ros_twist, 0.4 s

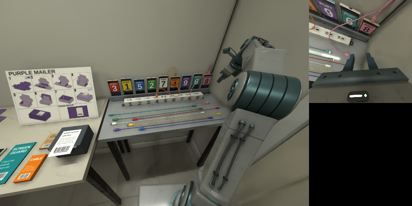R 595 -292 188, 49 -3 -87, 46 -84 29, 37. Head -2 38. Camera 10 147 464, 79 -3 -61, -3 -100 0

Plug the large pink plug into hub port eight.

twist: {linear: {x: -0.042, y: 0.043, z: -0.031}, angular: {x: -0.47, y: 0.40, z: 0.32}}
gripper: {position: 0.037}
head: {pan: 0.00, tilt: 0.00}
